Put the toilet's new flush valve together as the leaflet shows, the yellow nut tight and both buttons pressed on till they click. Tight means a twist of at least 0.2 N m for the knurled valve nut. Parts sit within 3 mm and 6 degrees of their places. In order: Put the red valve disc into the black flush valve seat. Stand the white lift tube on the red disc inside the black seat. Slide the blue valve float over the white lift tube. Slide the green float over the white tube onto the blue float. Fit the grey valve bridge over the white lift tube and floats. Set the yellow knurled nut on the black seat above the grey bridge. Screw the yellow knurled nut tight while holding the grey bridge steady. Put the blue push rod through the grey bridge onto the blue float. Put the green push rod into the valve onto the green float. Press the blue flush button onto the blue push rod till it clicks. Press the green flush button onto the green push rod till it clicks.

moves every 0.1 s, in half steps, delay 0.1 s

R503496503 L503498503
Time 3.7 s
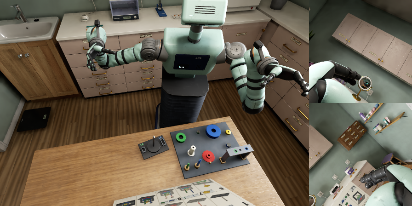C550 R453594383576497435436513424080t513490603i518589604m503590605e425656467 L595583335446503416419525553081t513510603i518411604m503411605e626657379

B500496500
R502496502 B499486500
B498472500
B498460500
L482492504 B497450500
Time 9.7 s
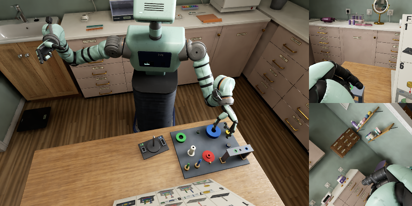C550 R401594390576497435436513424060t513489603i513588604m505537563e373656474 L573652338453570447426500567033t513492605i513429606m505463563e591685413

hold
hold
hold
L501494504
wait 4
R507494503499496496500
R515490501497490488500e500502492
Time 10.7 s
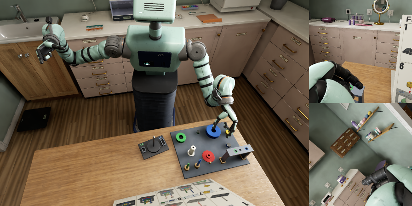C550 R401594390576497435436513424060t513489603i513588604m505537563e373656474 L573652338453570447426500567033t513492605i513429606m505463563e591685413

R521484501498484480500e500502490
R527478502496478474500e501504485
R530472506494472466500e502508481
R532466507497466458500e503510477
R531458509497460449500e502510473
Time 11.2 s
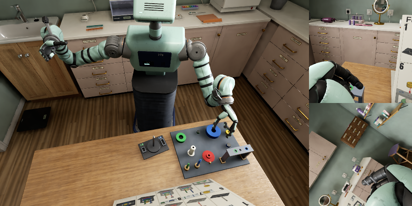C550 R408588391584474453458524412060t513489603i513588604m505537563e373658469 L573652339453570447426500567033t513492605i513429606m505463563e591685413

R527450512497456441500e504510470
R518444514501452432500e505512466
R507438513504446425500e506510464
R494436510507442421500e507508459
R478436501513438413500e510510453
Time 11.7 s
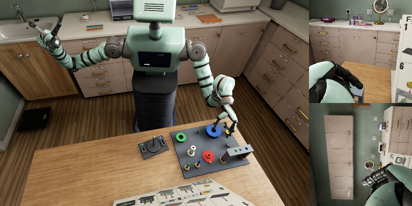C550 R412572394565424489521531407060t513489603i513588604m505537563e374660460 L573652338453570447426500567033t513492605i513429606m505463563e591685413

R460442488520434407500e511510450
R448452471526430406500e511508450
R444464451533426402500e513504448
R445482428539424403500e514502445
R454502408548422403500e516500445
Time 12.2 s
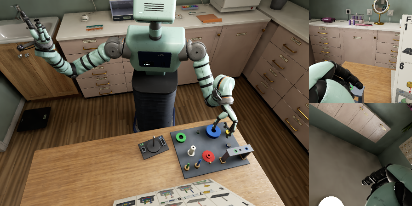C550 R398559388494401488584502445060t513489603i513588604m505537563e376661449 L573652338453570447426500567033t513492605i513429606m505463563e591685413

R471522390554420406500
R495542378559418409500
R523560376566418413500e519492449
R553574381572418420500e521492448
R582584391576418427500e520488452
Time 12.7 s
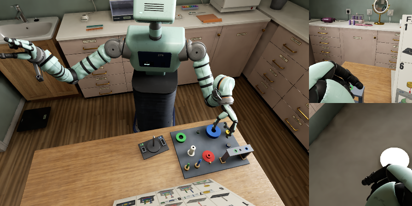C550 R391569354458455421576435497060t513489603i513588604m505537563e381660434 L573652338453570447426500567033t513492605i513429606m505463563e591685413

R602590409577422433500e519486457
R620596434581424441500e520486461
R628594459583426448500e518484463
R631588482582430457500e516482463
R626584502584436464500e517480465
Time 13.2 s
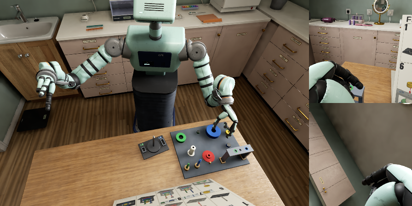C550 R426601330531540414529410469060t513489603i513588604m505537563e388656420 L573652338453570447426500567033t513492605i513429606m505463563e591685413

R612584516586444474500e513474468
R594584526587452484500e510468473
R569584532585460493500e507468476
R547576535580468498500
R528566535572476502500
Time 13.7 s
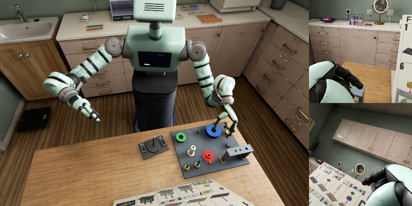C550 R454626337568573487539449423060t513489603i513588604m505537563e390649414 L573652338453570447426500567033t513492605i513429606m505463563e591685413

R514552534562484504500
R505538532552488505500
R502526526542490505500
R501516520530492504500
R499510515519496502500
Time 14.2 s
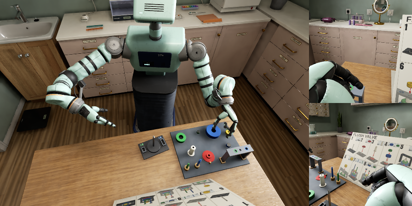C550 R457638346565569531551491414060t513489603i513588604m505537563e390643412 L573652338453570447426500567033t513492605i513429606m505463563e591685413

R499504506511498502500
hold
hold
R501496504
hold
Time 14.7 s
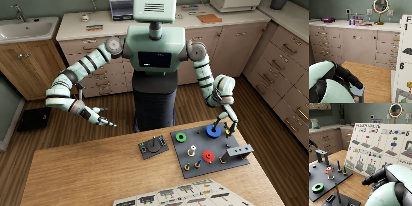C550 R456640347563567539553500415060t513489603i513588604m505537563e390642411 L573652338453570447426500567033t513492605i513429606m505463563e591685413

R500502502t500504501i500496501 L500502502t500498500i500502500
R507516503t500509501i500491501 L502520498500498500500t500497500i500503500
R515530503500498500500t500511501i500488501 L501540494t500496500
R521542501500496500500t500513500i500492499 L500562490500498500500t500496500i500504500
R521542501498496500500t500512500 L499574488500496500500t500496500i500504500e507526548
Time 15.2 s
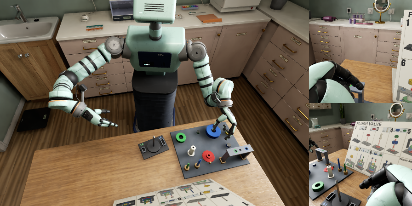C550 R458644348563567540553500415047t513497605i513578607m505537563e391645412 L573657337453571447425500566029t513489605i513432606m505463563e591688416

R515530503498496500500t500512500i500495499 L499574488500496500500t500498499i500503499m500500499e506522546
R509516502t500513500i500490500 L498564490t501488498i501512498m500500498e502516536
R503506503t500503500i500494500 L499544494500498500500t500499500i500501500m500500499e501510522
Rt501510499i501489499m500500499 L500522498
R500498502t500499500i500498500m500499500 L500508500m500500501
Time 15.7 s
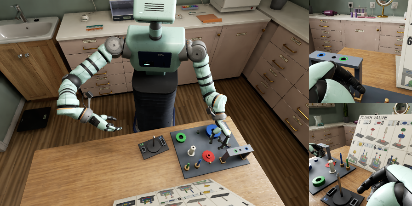C550 R461652348562567541555500417025t513514605i513566606m505537563e392649411 L573675334455571446423500564016t513481604i513441605m505463561e592693427

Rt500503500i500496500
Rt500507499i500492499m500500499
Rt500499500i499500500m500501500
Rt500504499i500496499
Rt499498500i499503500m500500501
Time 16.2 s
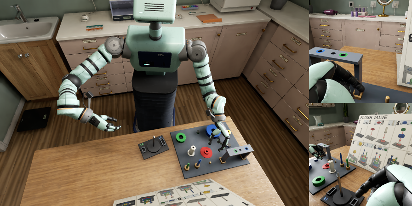C550 R461652347562567541555500417015t513520604i513558605m505537562e393649411 L573677334455571446423500564023t513485605i513436606m505463562e593694428

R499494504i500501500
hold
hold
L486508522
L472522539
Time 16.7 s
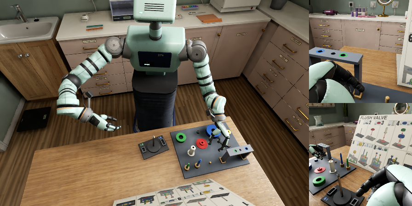C550 R461651348562567541555500417017t512518604i513560605m505537563e392649412 L573677334455571446423500564023t513485605i513436606m505463562e593694428

R501496504 L465530547500498498500
L463534545
L471532527
L482526504
L491514498
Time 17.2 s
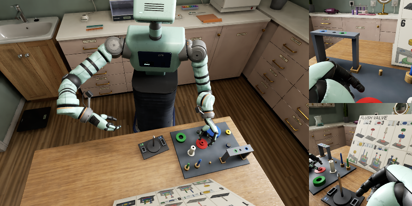C550 R461651348562567541555500417018t512518604i513560605m505537563e392649412 L564685344456571445423501563023t513485605i513436606m505463562e588700439

hold
hold
Lt500496500i500504500
Lt500493500i500506500
Li500506500
Lt500494500i500506500
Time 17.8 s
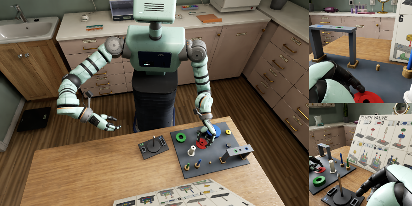C550 R461651348562567541555500417018t512518604i513560605m505537563e392649412 L563687343456571445423500563018t513482605i513439606m505463562e587700439

Lt500495500i500506500
Lt500495500i500506500
Lt500499499i500503499
Lt500495498i501507498m500500499
Lt500490497i501510497m500500497
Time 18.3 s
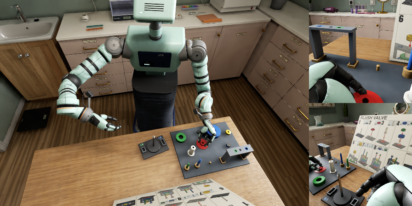C550 R461651348562567541555500417018t512518604i513560605m505537563e392649412 L563687343456571445423500563011t513478605i513445606m505463562e587700439

hold
Li501510497m500500497
Lm500500497
hold
Lt501490497m500500497
hold
L500494502
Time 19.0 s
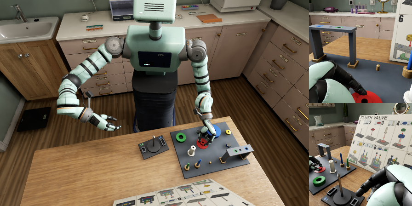C550 R461651348562567541555500417018t512518604i513560605m505537563e392649412 L563687343456571445423500563009t513476604i513446605m505463557e587700439

L500478500t501490498m500500498
L496460501500502500500e496492472
L480446501500512500500e495488460
L463436498500522500500m500499498e492484448
L450428497500528500500e487478435
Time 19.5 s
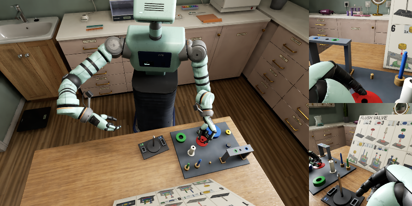C550 R461651348562567541555500417018t512518604i513560605m505537563e392649412 L559676343451571450429500570009t513476604i513446605m505463554e586698431

L441420495500532500500e483472426
L439416495500534500500
L438418496500536500500
L431430495500536502500
L425444494500534502500
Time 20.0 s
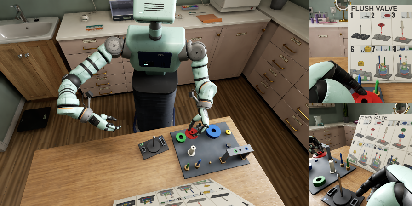C550 R461651348562567541555500417018t512518604i513560605m505537563e392649412 L542657342439571466452500588010t513476604i513446605m505462553e581690414

L416466492498534500500
L406488493498536500500
L400498494500536502500
L402502493500534502500
L408508494498532502500
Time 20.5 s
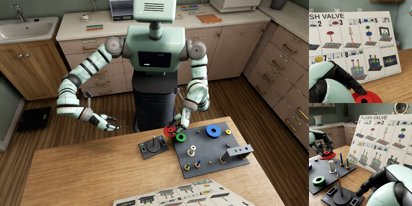C550 R461651348562567541555500417018t512518604i513560605m505537563e392649412 L514652340431571491487500599010t513476604i513446605m505462553e570681401

L421514495498528502500
L452522497500518502500
L482530500e485516516
L496520501498500500500
L500504502
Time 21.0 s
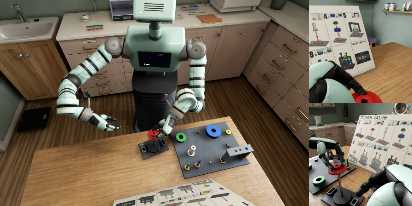C550 R461651348562567541555500417018t512518604i513560605m505537563e392649412 L502658339430571501501500600010t513476604i513446605m505462553e564682402

hold
hold
L502498502
L503502503
L503506503
L501508504
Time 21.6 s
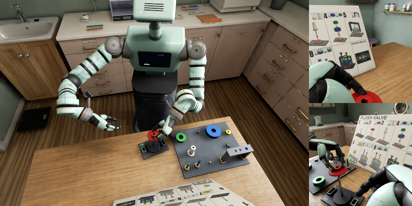C550 R461651348562567541555500417018t512518604i513560605m505537563e392649412 L502659339430571500501501600010t513476604i513446605m505462553e564683402

L501508504
L502506502
L502506502
hold
hold
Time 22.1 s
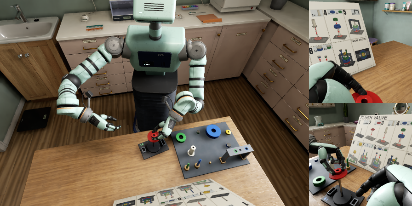C550 R461651348562567541555500417018t512518604i513560605m505537563e392649412 L502662339430571500501501600010t513476604i513446605m505462553e565685404

hold
L500516502
L500536502
L502550502e525518521
L502560502e532518522
